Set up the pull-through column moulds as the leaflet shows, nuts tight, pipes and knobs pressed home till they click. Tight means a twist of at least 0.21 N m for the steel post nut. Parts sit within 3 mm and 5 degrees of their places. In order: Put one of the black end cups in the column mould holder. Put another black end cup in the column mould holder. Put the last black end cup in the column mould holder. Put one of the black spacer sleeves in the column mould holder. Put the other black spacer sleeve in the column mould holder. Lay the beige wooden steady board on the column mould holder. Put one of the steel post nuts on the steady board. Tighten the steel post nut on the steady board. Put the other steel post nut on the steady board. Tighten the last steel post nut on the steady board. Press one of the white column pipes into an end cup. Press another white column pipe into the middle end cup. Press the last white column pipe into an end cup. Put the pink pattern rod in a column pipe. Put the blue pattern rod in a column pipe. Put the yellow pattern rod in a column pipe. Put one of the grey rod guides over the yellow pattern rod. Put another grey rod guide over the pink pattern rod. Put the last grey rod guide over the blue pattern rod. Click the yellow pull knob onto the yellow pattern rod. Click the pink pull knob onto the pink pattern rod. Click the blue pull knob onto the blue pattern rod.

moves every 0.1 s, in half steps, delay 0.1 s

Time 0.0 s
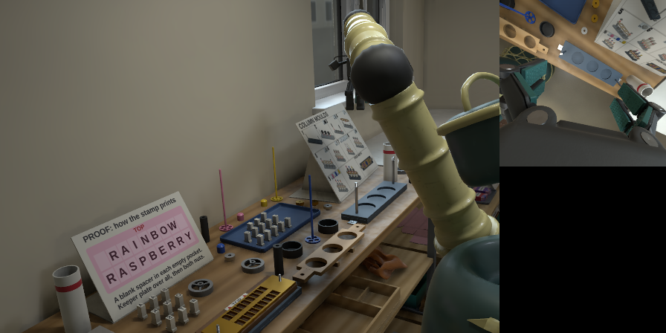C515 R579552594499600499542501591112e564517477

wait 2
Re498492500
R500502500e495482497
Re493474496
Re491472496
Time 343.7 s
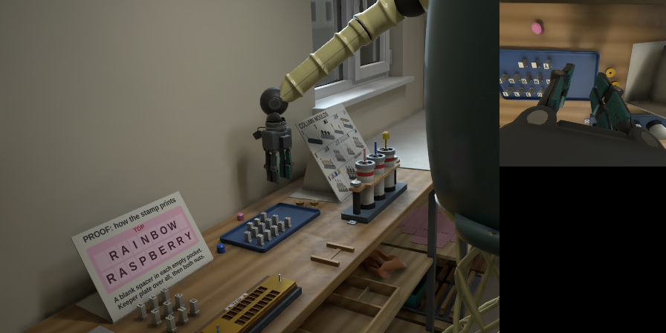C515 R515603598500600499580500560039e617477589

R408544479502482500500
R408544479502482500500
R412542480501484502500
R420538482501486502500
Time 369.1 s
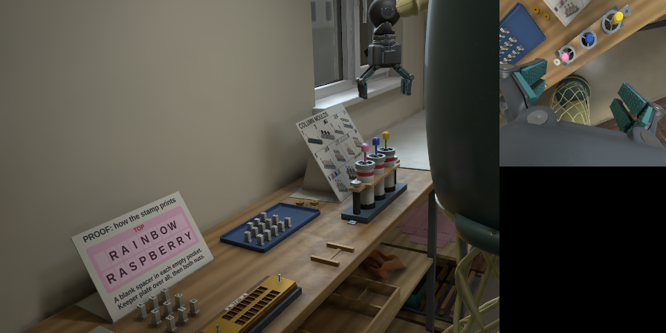C515 R596545585500600499600500505112e711452571

hold
hold
hold
hold
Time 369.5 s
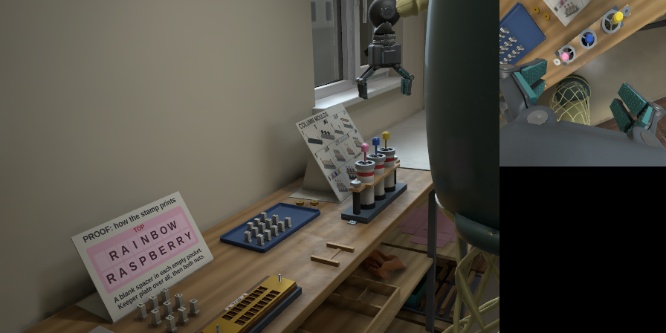C515 R596545585500600499600500505112e711452571

hold
hold
hold
hold
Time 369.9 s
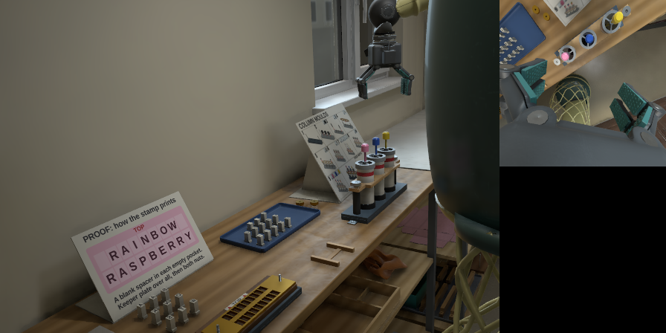C515 R596545585500600499600500505112e711452571

done
